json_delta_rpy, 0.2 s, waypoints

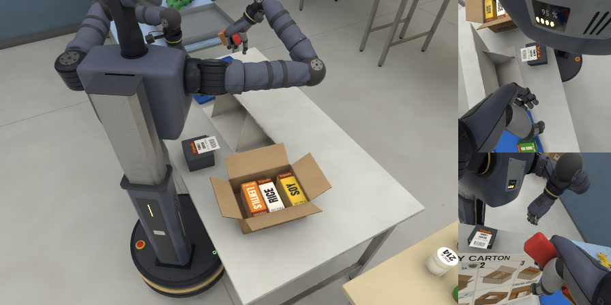R 354 -261 365, -9 -1 -100, -6 100 0, 6, tips -3 11 123, 20 33 74, 5 30 76, -8 23 75, -18 29 88. L 297 -5 313, 36 53 -77, 43 64 64, 36, tips 15 -22 124, 21 -73 125, 4 -73 126, -13 -73 122, -28 -75 109. Base. Camera -745 -391 1024, 66 10 -75, 12 -99 -3

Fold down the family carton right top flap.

{"right": {"position": {"x": -0.7, "y": 0.1, "z": 1.8}, "rotation": {"roll": 0.1, "pitch": -0.9, "yaw": 0.0}, "grip": 0.05, "thumb": {"thumb_x": 0.0, "thumb_y": 1.3, "thumb_z": 0.2}, "index": {"index_x": 0.1, "index_y": 1.3, "index_z": -2.6}, "middle": {"middle_x": 0.1, "middle_y": 0.7, "middle_z": -4.1}, "ring": {"ring_x": -0.1, "ring_y": -0.7, "ring_z": -4.0}, "little": {"little_x": 2.7, "little_y": -0.9, "little_z": -1.4}}, "left": {"position": {"x": -1.0, "y": -0.4, "z": 1.0}, "rotation": {"roll": 0.0, "pitch": -0.1, "yaw": 0.0}, "grip": 0.37, "thumb": {"thumb_x": 0.0, "thumb_y": 0.7, "thumb_z": -0.2}, "index": {"index_x": 0.8, "index_y": -0.1, "index_z": 0.1}, "little": {"little_x": -0.1, "little_y": 0.0, "little_z": 0.0}}, "base": {"forward": 0.8, "left": 0.0, "turn_left": 2.4}}
